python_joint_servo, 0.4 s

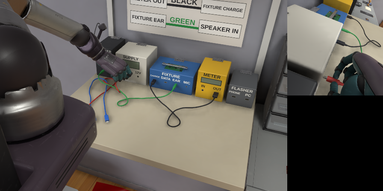R joints -47 83 -50 75 16 42 123, 634 37 27, 33 -5 -94, -15 -99 0, 0, tips 19 35 107, 20 56 108, 7 45 63, -11 43 55, -22 42 51. Torso joints 822. Base. Camera -256 -306 579, 80 23 -55, 28 -96 1
arm.servo_j([-0.816, 1.441, -0.874, 1.314, 0.272, 0.733, 2.153])
arm.gripper.move(0.000)
arm.move_thumb(0.019, 0.035, 0.107)
arm.move_index(0.020, 0.056, 0.108)
arm.move_middle(0.007, 0.045, 0.063)
arm.move_ring(-0.011, 0.043, 0.055)
arm.move_little(-0.022, 0.042, 0.051)
torso.move(0.822)
base.move(0.000, 0.000, 0.000)

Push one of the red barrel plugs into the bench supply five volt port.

arm.servo_j([-0.800, 1.451, -0.878, 1.278, 0.275, 0.759, 2.167])
arm.move_thumb(0.020, 0.043, 0.103)
arm.move_index(0.021, 0.049, 0.104)
arm.move_little(-0.021, 0.042, 0.051)
